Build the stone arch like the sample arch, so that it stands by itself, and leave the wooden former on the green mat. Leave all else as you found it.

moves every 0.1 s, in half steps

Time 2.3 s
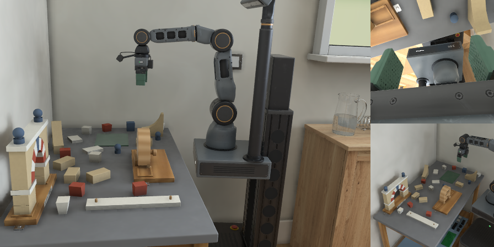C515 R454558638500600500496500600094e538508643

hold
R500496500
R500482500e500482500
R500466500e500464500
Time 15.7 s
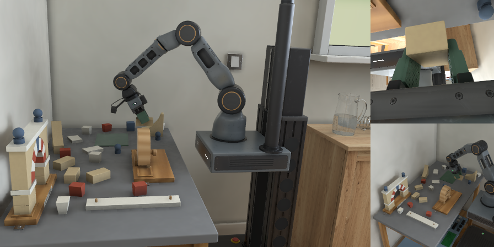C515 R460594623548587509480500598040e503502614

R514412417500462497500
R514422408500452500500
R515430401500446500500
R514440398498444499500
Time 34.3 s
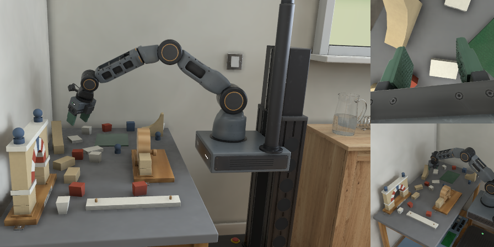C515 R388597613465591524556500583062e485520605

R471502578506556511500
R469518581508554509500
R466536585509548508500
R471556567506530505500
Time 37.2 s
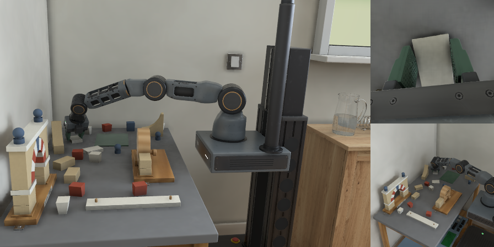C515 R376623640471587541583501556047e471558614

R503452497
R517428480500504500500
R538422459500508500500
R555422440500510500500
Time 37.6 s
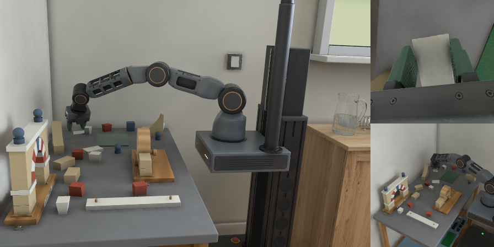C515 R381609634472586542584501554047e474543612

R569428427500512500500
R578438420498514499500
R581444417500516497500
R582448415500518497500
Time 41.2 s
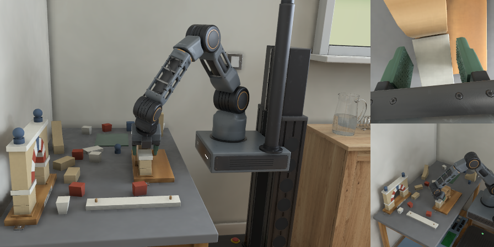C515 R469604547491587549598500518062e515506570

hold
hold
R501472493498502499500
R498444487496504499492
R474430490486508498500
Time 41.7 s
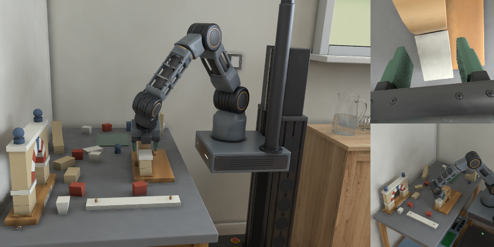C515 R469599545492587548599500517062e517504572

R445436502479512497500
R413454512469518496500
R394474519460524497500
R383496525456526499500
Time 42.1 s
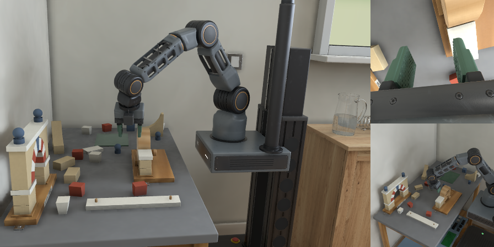C515 R453589547499596529600500505054e512502579

R380508525455528500500
R381520524454528505500
R381526524451530508500
R383532525452528509500
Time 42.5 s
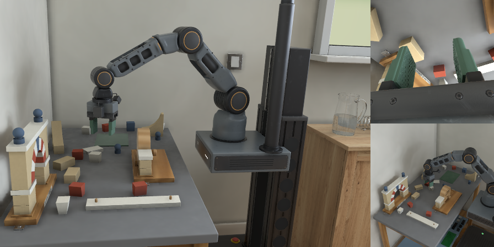C515 R428591552499600495599500484054e499509586

R383538525453528512500
R385548522457528513500
R392556520461526514500
R409562516467520514500
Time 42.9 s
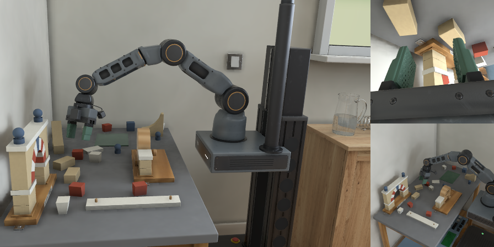C515 R404600557487593466594500465054e486522593

R430564510474516512500
R456560502482512508500
R478554494490508505500
R492532493
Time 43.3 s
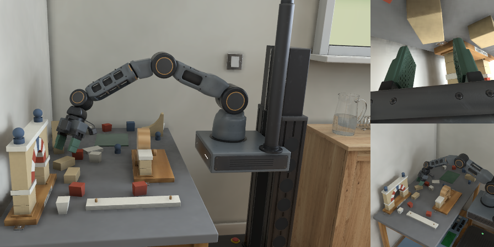C515 R393612558479587455590500457054e479533595

hold
hold
hold
R500516497
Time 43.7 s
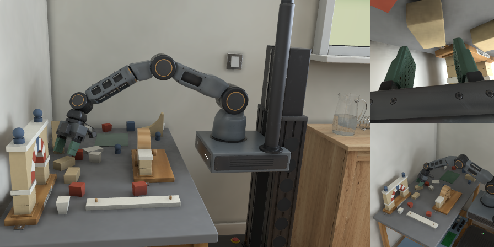C515 R393614558478587455590500456054e478534595

R497530495
R498534493
R498528493
R498522496
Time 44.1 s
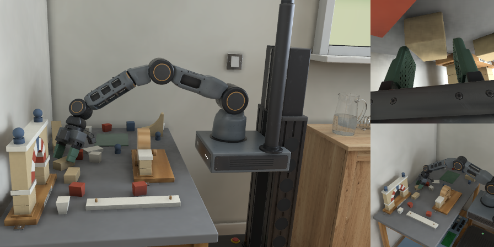C515 R392620556478587455590500456054e477538594

R498518496500500500460
R498510499500500500460
R500504500500500500460
hold
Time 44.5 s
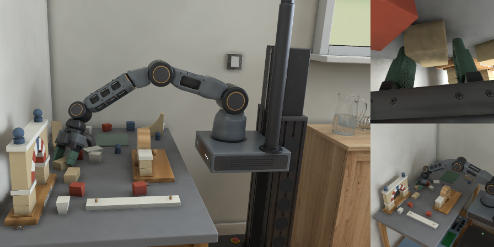C515 R392622556478587455590500456049e476540594

R500500500500500500460
R500500500500500500460
R500500500500500500490
R500500500500500500490
R500500500500500500490
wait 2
R500478500
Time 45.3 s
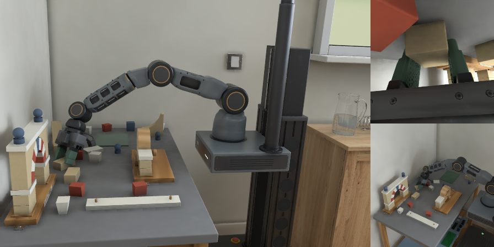C515 R392622556478587455590500456040e476540594

R502452501
R507422504
R516410512
R539406526500494500500
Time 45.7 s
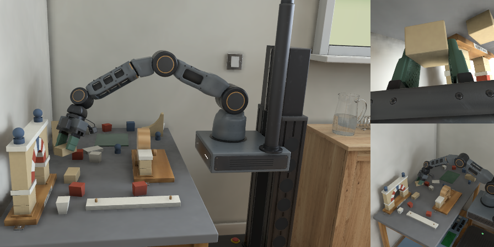C515 R394607558478587455590500457040e480531595

R564412540500488500500
R583422551500480500500
R592434556501474498500
R598446559500470497500
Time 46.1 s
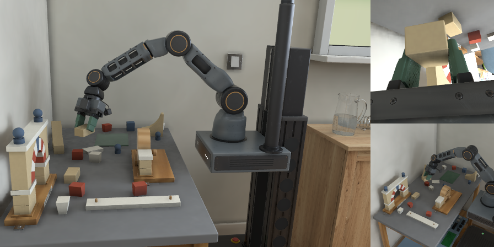C515 R409593567483587453595501468040e492512601

R602454560498468499500
R605464562500466500500
R605474562501466498500
R608486562501466498500
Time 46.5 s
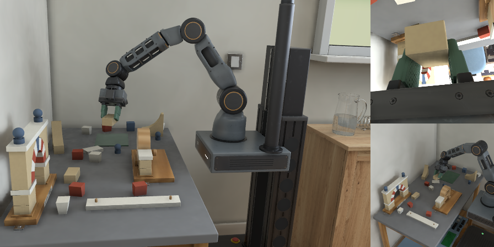C515 R431585579494587450600501490040e506499607

R610500562501466498500
R607524559500470500500
R598548551498474499500
R578576539500480497500
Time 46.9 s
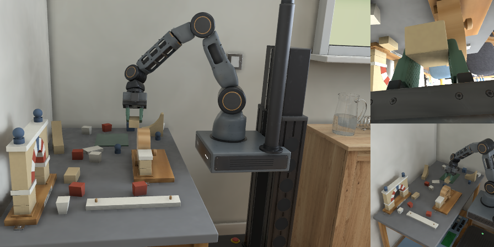C515 R455591592506586450599501513040e516494611

R554594523501486498500
R529596504
R514584491
R505566486
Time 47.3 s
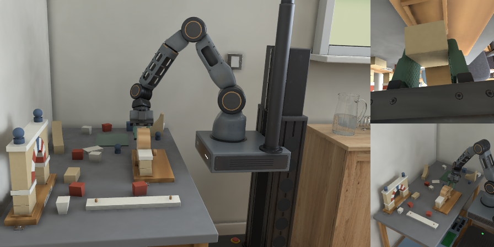C515 R460610592508587451598500518040e508498613

R503546487
R502522494
R501508498
R500500500
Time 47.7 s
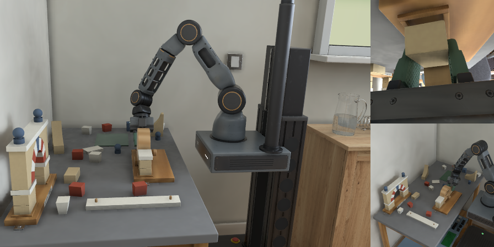C515 R460614591508587451598501517040e504501612

hold
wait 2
R500502494499498504500
R501506490498498511500
R502508491498500511500
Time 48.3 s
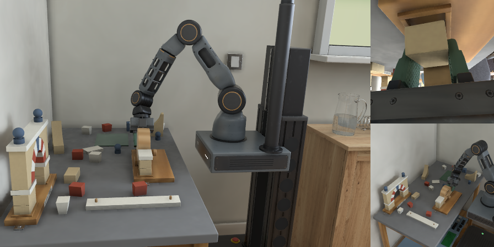C515 R460615590506587451598504518040e504501612

R503506497499502510500
R500508500498500506500
R500506500
R503504500500500500500
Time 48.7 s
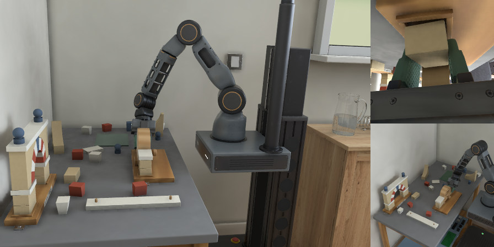C515 R461617589501586449598509518040e503501612

R506502500
R503502500501500493500
R500504500501500487500
R499504502503500487500
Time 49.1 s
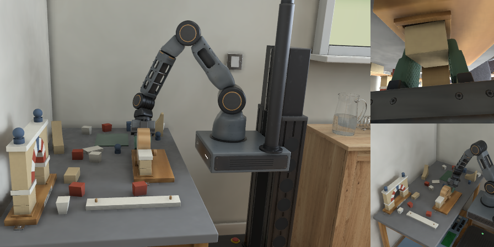C515 R461617589505587450598505518040e502502612

R499502502502500491500
hold
R499500502
hold
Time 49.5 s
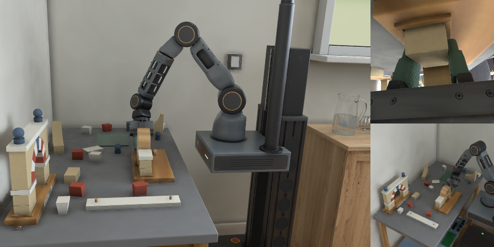C515 R461618590508587451598501518040e501503612

R500500500
R500500500
hold
R500500500500500500514
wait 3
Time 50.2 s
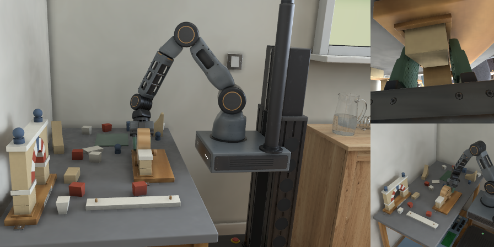C515 R461618590508587451598501518049e501503612

hold
hold
R499496502
R498474506
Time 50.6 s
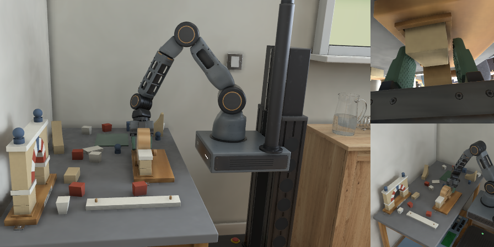C515 R461617590509587451598500518054e501503612

R492452512
R470438511
R442436505503500500500
R415448497507500501500
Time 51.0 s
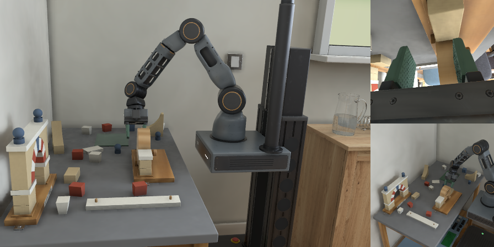C515 R452605592508587452598500518054e506500612

R397466490511500502500
R386482485514500502500
R384492484516500503500
R384502484517500505500
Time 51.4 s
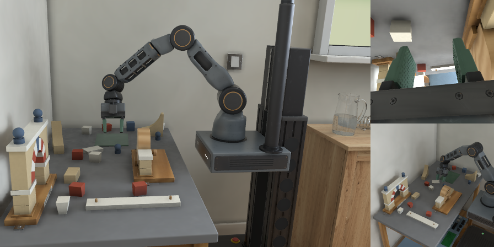C515 R432601589507591460598500518054e497506609

R385510482517500505500
R387518481517500505500
R394526479514500505500
R408534481510500504500
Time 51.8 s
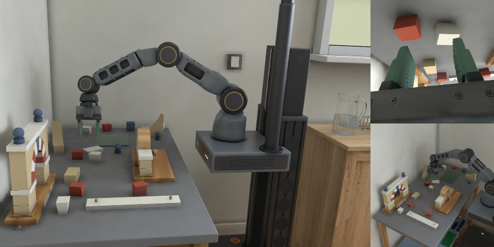C515 R406605585505596473598500519054e483523605

R429540483506500502500
R457544489
R481542491
R494528495
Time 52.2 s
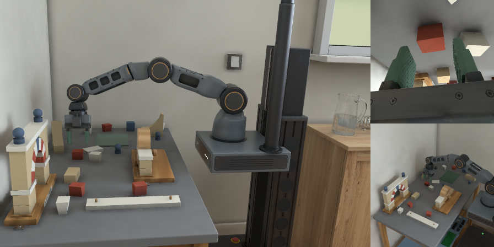C515 R398613583505597474598500518054e476538603

hold
hold
hold
R501518498
R500536497
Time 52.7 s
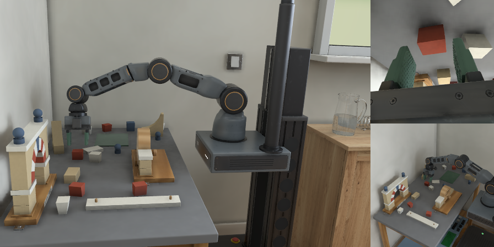C515 R398614582504596474598501518054e475539603

R501544496
R500536497
R500526497
R500520497500500500460
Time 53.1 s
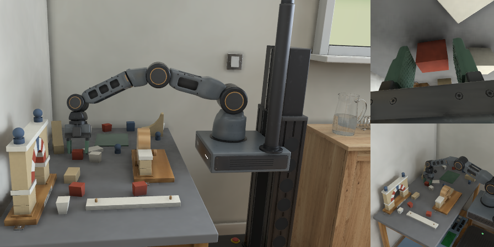C515 R398622582504596474598500518054e474544602

R501512498500500500460
R500506500500500500460
hold
R500500500500502500460
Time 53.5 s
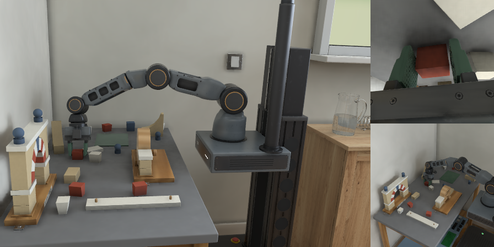C515 R398624581505596474598500519041e474545602

R500500500500500500460
R500500500500500500500
hold
hold
hold
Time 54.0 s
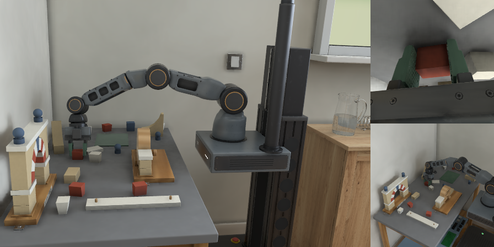C515 R398624581505596474598500518040e474545602

R494484498503500500500
R488468492504500501500
R480454474511500502500
R481448454521500503500
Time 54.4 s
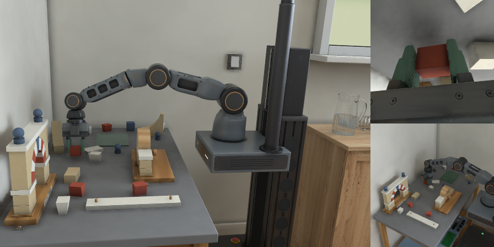C515 R396619579504597478598500518040e474545600

R505444433534500506500
R542440422543500508500
R571440421549500511500
R586446429553500509500
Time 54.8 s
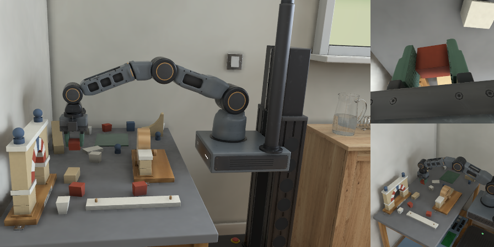C515 R403607564498600507598500518040e480534586

R596454438556500509500
R604458442557500510500
R610462447560500510500
R613466453560500510500
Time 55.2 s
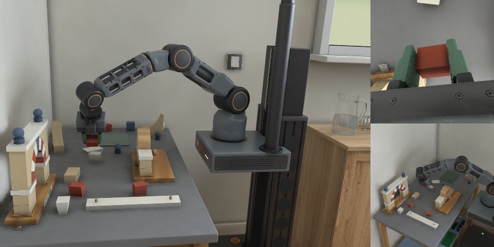C515 R424598552491588546598501518040e494523572

R618472459559500509500
R622474466556500509500
R623482478552502508500
R621490489547502507500
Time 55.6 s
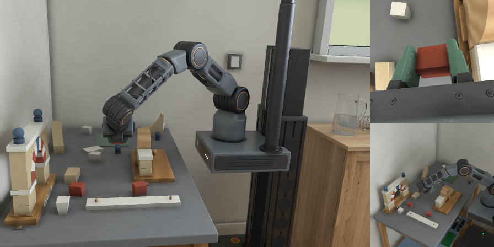C515 R448592545485563576598501519040e505520561

R609500503539502504500
R589508514529502504500
R560518523519502503500
R533522523511502499500
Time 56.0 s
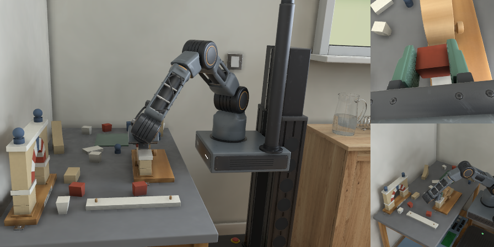C515 R467593546483544588598501519040e513519557

R514516515
hold
hold
hold
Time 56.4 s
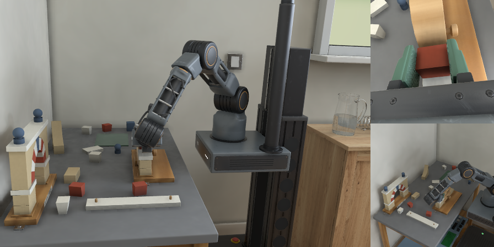C515 R468596548484543589598500518040e513519556

R499506504
R498514509
R499516510
R498514509
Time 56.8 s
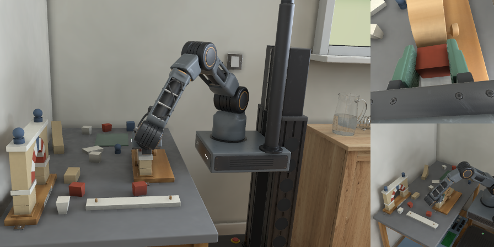C515 R468598550484543589598499518040e512520556

R499508504
R500504503500500500514
R500502500
hold
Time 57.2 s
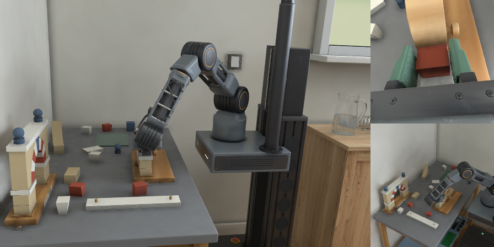C515 R468599550484543589598500518049e512520556

hold
hold
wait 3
R503478484
R504456469500498500477
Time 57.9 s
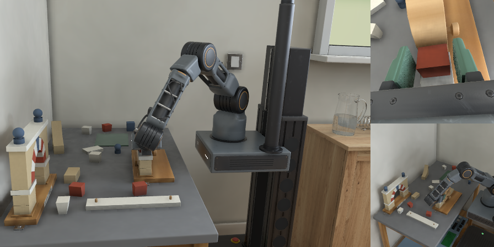C515 R468598549484543589598499518054e512520556

R495442472497492500500
R478438492496486499500
R448438523491476498500
R420446549490466496500
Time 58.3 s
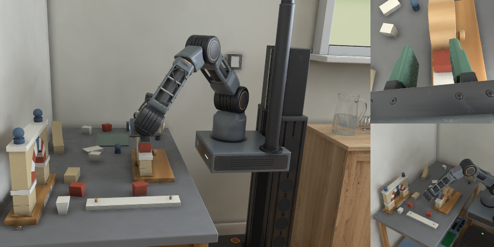C515 R463585547475546585596500528041e515513561

R404458565490458496500
R398468571488452495500
R396476574488448492500
R396482576487446491500
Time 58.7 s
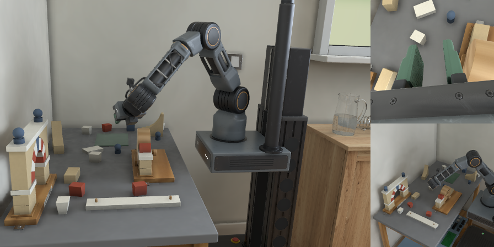C515 R443578561452554569582500557031e515502575

R397488575488444489500
R399492573489442488500
R401496570491442486500
R404498570491442486500
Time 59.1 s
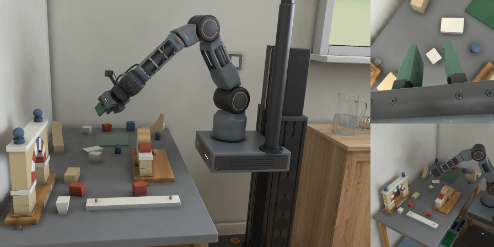C515 R424576575436562545557499582031e515497590

R414500565492448488500
R424502556494454489500
R439504545496462489500
R450502536498470493500
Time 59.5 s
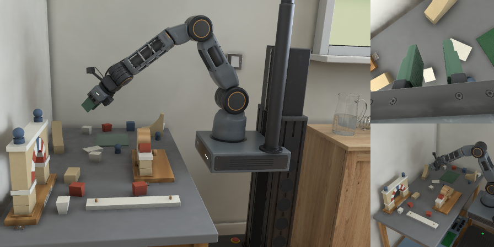C515 R406576589431571516522500598031e510497599

R462502528498478496500
R468502525498482496500
R470502522500484497500
R470502522501484496500
